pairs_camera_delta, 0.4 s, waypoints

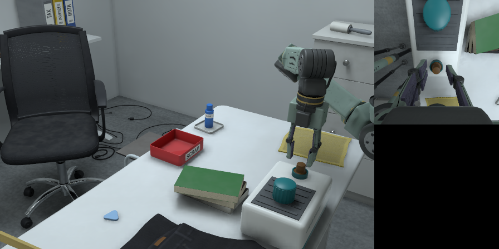R 296 78 1010, -1 90 44, -85 -25 47, 44. Base. Camera 694, 1 -90 -45

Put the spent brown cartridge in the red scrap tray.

position x=+10 y=-4 z=+16 rotation rx=+0.3 ry=+0.2 rz=-0.4 | base forward=+0 left=+0 turn_left=+0.0
